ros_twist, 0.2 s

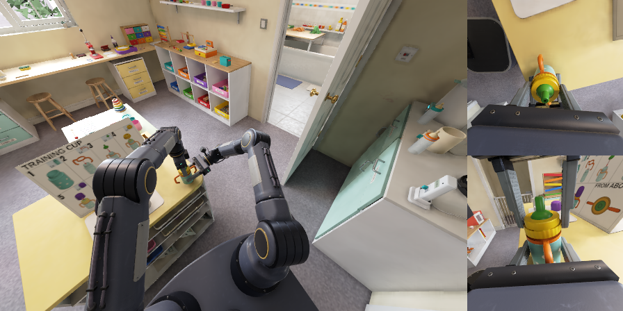R 566 -75 46, -7 98 -20, 100 7 0, 58. L 566 -74 101, 1 0 -100, 99 -10 1, 58. Base. Camera 41 -43 730, 56 -35 -75, -53 -85 0

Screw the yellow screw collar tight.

right_twist: {linear: {x: 0.000, y: 0.000, z: 0.000}, angular: {x: 0.00, y: 0.00, z: 0.00}}
right_gripper: {position: 0.048}
left_twist: {linear: {x: -0.001, y: 0.000, z: -0.002}, angular: {x: 0.02, y: 0.01, z: -1.26}}
left_gripper: {position: 0.053}
cmd_vel: {linear: {x: 0.000, y: 0.000}, angular: {z: 0.00}}
